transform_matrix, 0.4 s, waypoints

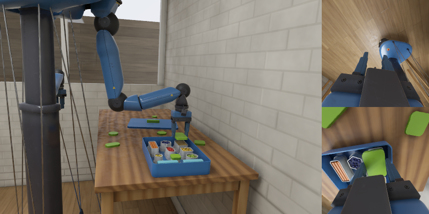R 260 -535 83, 0 1 -100, 63 -78 -1, 57. L 329 399 108, 0 0 -100, 0 -100 0, 42. Base. Camera -833 -949 434, 89 43 -18, 44 -90 4
right matrix: 0.776 0.631 -0.002 0.260 0.631 -0.776 0.008 -0.535 0.003 -0.007 -1.000 0.083; gripper: 0.057
left matrix: 1.000 -0.002 -0.004 0.329 -0.002 -1.000 -0.001 0.399 -0.004 0.001 -1.000 0.108; gripper: 0.042
base: 0.000 0.000 0.000

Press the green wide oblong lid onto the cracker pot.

right matrix: 0.787 0.617 -0.001 0.252 0.617 -0.787 0.008 -0.548 0.005 -0.007 -1.000 0.074; gripper: 0.047
